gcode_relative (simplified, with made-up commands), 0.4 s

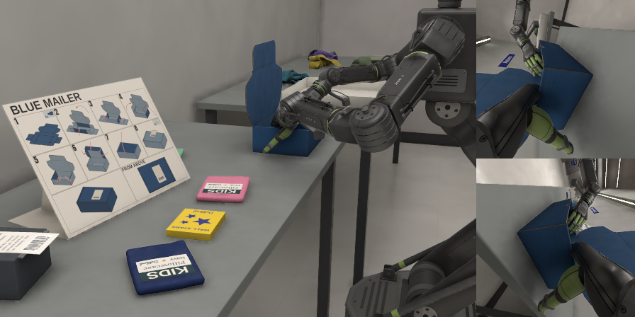R 489 -122 36, 61 17 -78, -9 99 14, 96, tips 15 -12 123, 21 105 124, 4 106 125, -12 107 122, -28 104 102. L 488 140 36, 61 -16 -77, 9 99 -13, 96, tips 15 12 123, 21 -106 124, 4 -106 125, -13 -107 122, -28 -101 104. Base. Camera 55 1624 466, 33 -90 -30, -94 -34 -1

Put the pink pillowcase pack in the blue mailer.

T1 G91 G1 X-13.9 Y0.5 Z64.3
T2 G91 G1 X-13.7 Y0.2 Z64.3
